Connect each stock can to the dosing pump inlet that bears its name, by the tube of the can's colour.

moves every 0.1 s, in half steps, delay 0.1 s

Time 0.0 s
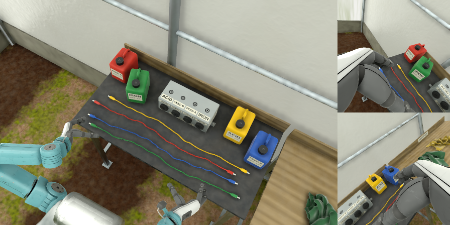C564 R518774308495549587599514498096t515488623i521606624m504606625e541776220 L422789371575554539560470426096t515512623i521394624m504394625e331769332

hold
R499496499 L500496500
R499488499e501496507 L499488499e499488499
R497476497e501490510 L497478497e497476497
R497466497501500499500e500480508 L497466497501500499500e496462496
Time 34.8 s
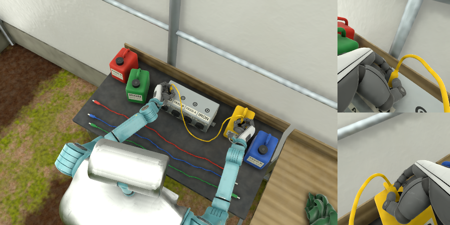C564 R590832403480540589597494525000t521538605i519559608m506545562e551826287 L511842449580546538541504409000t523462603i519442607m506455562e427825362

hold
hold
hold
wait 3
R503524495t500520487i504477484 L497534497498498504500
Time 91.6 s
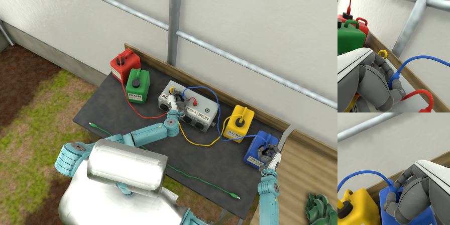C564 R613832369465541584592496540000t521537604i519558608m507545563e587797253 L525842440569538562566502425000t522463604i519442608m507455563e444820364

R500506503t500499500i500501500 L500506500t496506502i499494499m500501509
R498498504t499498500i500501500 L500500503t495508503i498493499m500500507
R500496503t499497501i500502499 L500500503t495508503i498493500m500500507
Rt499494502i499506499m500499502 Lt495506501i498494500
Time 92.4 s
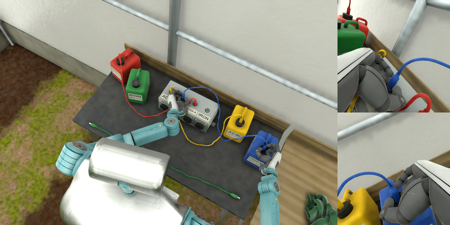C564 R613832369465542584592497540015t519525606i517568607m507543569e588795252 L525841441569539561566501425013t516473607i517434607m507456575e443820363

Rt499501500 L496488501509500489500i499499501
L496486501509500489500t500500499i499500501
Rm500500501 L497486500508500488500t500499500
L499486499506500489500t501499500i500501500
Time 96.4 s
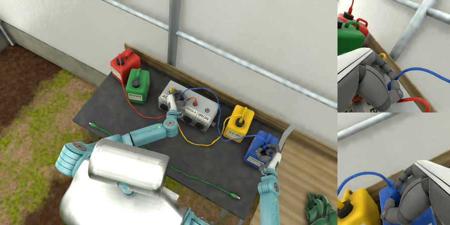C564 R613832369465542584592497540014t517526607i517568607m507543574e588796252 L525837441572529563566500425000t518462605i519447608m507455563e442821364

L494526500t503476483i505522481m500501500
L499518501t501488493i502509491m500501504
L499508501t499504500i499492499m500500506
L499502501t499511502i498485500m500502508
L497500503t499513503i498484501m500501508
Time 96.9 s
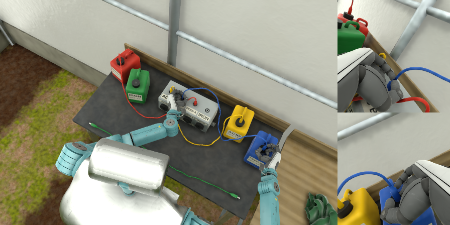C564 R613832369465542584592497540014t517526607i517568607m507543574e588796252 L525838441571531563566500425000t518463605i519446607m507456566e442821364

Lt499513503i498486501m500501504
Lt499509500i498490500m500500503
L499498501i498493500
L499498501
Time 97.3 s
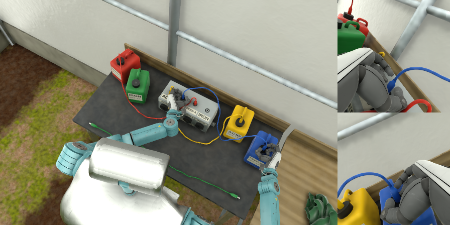C564 R613832369465542584592497540014t517526607i517568607m507543574e588796252 L525838441571531563566500425018t517477608i517431607m507457573e442821363

Lt500500499i499497500
Li499499501
Lt500498500i499500501
Lt501498500
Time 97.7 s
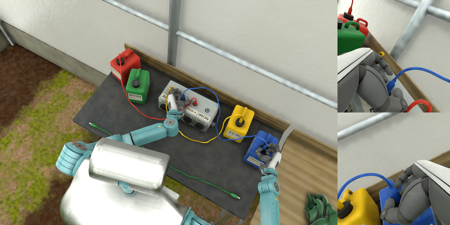C564 R613832369465542584592497540014t517526607i517568607m507543574e588795252 L525838440571531563567500425020t516477606i517429608m507457574e442821363

Lt501497500i500501500
hold
Lt501498500i500501500
Lt501498500
R501500499 L497498500
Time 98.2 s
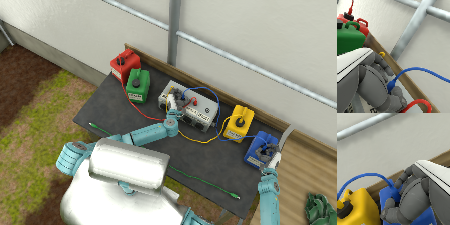C564 R613832369465542584592497540014t517526607i517568607m507543574e588796252 L525838441571531563567500425016t517474606i517431608m507457574e442821363

R503498492 L492498491i499500500
R505492482 L485494484
R504480472 L477482475499500501500
R503470465499500499500 L475466469497502503500t499501500i500501500
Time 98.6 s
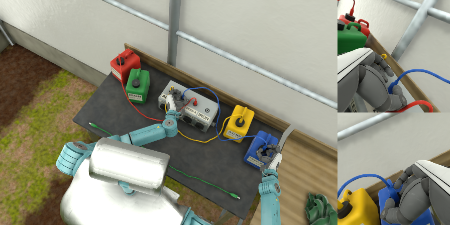C564 R613831367465542584592497540014t517526607i517568607m507543574e588795250 L523837439571531563567500426014t518473606i517432608m507457574e440822363

R499458466492498494500 L475446466499506511500e462508502
R493446468487494488500 L477428465499510520500e464500513
R490438474481492482500 L471414464496512528500e468494521
R486436475479490479500 L462412467495514534500e470490527
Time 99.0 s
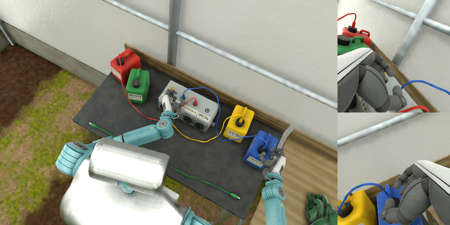C564 R613823360466548581591495541014t517526607i517568607m507543574e591784243 L518826432571537560564504423014t517474606i517433608m507457574e432824363

R486438475476490479500 L444430473497516535500e454488530
R480444475476492479500 L426454477497516535500e437486529
R472456474476492479500 L416480487495516534500e423486525
R465470472476490479500 L414500494494516535500e417482521
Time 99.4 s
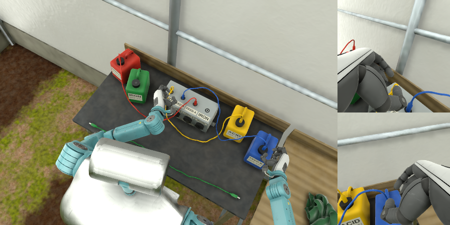C564 R610810355470565570587489548014t517526607i517568607m507543574e594766239 L506813426565556551552516416014t517474606i517433608m507457574e423821368

R462496475476490479500 L416516499495516537500e415478516
R461516481479490479500 L421520501497516535500e416472513
R465532485477490480500 L423526501495514534500e417468512
R469538490476490479500 L425524503495514534500
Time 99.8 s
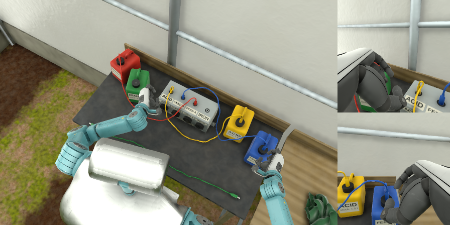C564 R603809349477580555582485556014t517526607i517568607m507543574e593762237 L488815424554573542537525410014t517474606i517433608m507457574e405817372

R472542490476490479500 L426526504495516537500
R474542489477490477500 L428526503495516537500
R475542487477492477500 L428524503495516534500
R477542486476492479500 L426524501495516534500
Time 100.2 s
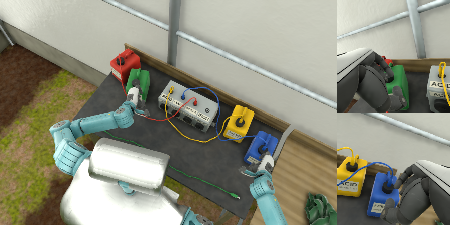C564 R597818346487591539575483564014t517526607i517568607m507543574e594766240 L472821425538586535519529406014t517474606i517433608m507457574e389809374

R478542485477492480500 L428526503494514535500
R481542482476490479500 L428526503495514537500
R481544479476490479500 L429526501497516535500e443434499
R481542479477492477500e502522520 L428526500495516534500
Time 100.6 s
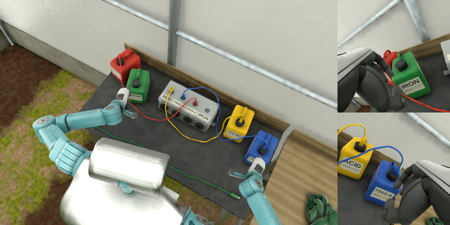C564 R593827342500598522568484571014t517526607i517568607m507543574e594772243 L456827425518594529501529404014t517474606i517433608m507457574e375798373

R483544478477492477500 L425530500494516535500
R484544479476490479500 L426532499494516535500
R484546476476490479500 L427536496495514534500
R485546474476492479500 L427540490497514535500
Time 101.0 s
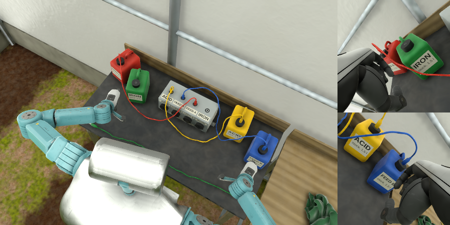C564 R590836337515599506561486578014t517526607i517568607m507543574e594777247 L439833425497597525483524404014t517474606i517433608m507457574e365783373

R483548472477492480500 L427544484497516535500
R485550471477492480500 L430552479494516535500
R485552468477492477500 L432558472494516535500
R485552468477492477500 L437564465495514534500
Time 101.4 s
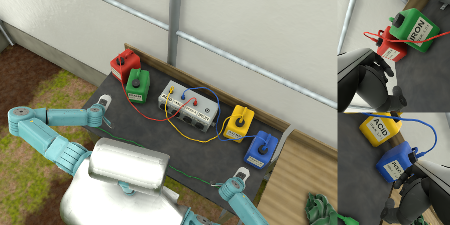C564 R587846330529595491554492584014t517526607i517568607m507543574e593784251 L423842422476594524467515407014t517474606i517433608m507457574e360774371

R483550469479492479500 L444568461497514532500
R486548472480492483500 L455564462497512527500
R489540475485494486500 L467552465497510521500
R491530481489496491500 L478538472498506515500
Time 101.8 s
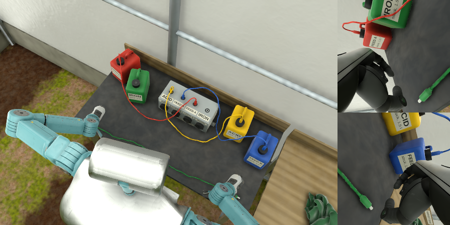C564 R584856324544587478548498588014t517526607i517568607m507543574e590792254 L411856415457587525456504410014t517474606i517433608m507457574e359775369

R495518488493498495500 L487522485
hold
L501500501500500500500
hold
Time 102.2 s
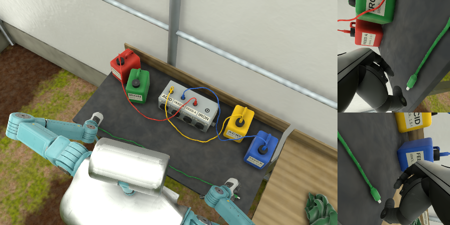C564 R583860321548584475546500589014t517526607i517568607m507543574e589795254 L407861411452584525453500412014t517474606i517433608m507457574e359778367

hold
R500506500 L500506500
R500514500501500501500 L500514500499500499500
R501524499503500503500 L500524500497500497500
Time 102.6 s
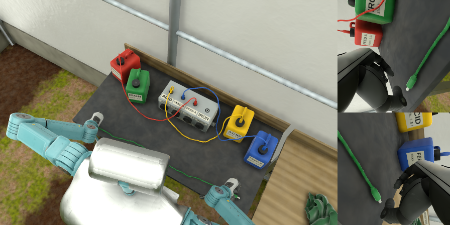C564 R583861321548584475546500589014t517526607i517568607m507543574e589795254 L407862411452584525453500412014t517474606i517433608m507457574e359778367

R501532499504500504500 L500530500498500494500
R501534499502500506500 L501532499498500494500
R500532500502500506500 L500530500499500496500
R500526500 L500526500
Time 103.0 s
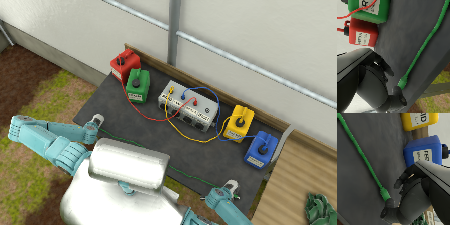C564 R584868321545586476546500589014t517526607i517568607m507543574e588796254 L408868411455586524453500412014t517474606i517433608m507457574e360781366

R500520500 L500520500499500499500
R500516500e500502506 L500514500
R500512500 L500512500
R500506503
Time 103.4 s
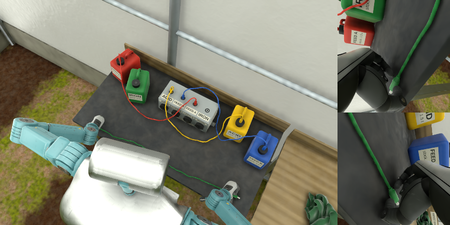C564 R584872321544587477546500589014t517526607i517568607m507543574e587798254 L408872411456587523453500412014t517474606i517433608m507457574e360784365

hold
R500502500
hold
Li500499500
Rt500504500i500497501 Lt500497500i500503500
Rt501505500i501496501 L500502500t501495500i501505500
Ri501495500
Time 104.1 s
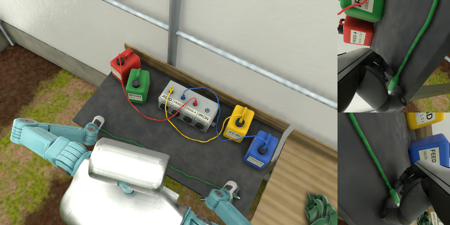C564 R584872321544587477546500589012t517527606i517567608m507543574e587798254 L407872411456587523453500412013t517473606i517433608m507457574e360785365

Ri501495500 Li500505500
Rt500502500i500495500 Li500505500
Ri500495500 Lt500499500
Rt500502500i500496500 Lt500498500i501504500
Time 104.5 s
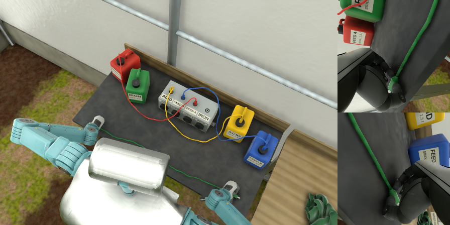C564 R584872321544587477546500589006t518531606i518561607m507543574e587798254 L408872411456587523453500412006t518469606i518439607m507457574e360785365

Rt500503500i500496500 Lt500497500i501504500
Rt500501500i500500501 Lt500499500i500502500
Rt501503498i501497498m500500499 Lt500497499i500503499m500500499
Rt501507496i501493496m500500497 Lt501493496i501506496m500500497
